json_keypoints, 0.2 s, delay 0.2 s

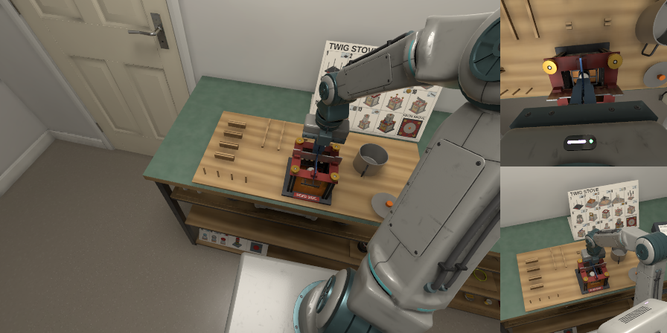R 480 58 146, 0 0 -100, -4 -100 0, 2. Camera -5 164 709, 57 11 -81, 19 -98 0
{"arm": {"points": [480.3, 58.7, 266.0, 480.9, 69.6, 146.0, 480.0, 47.3, 146.1]}}

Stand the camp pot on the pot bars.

{"arm": {"points": [480.3, 58.8, 267.2, 481.2, 75.7, 147.2, 479.8, 41.4, 147.3]}}
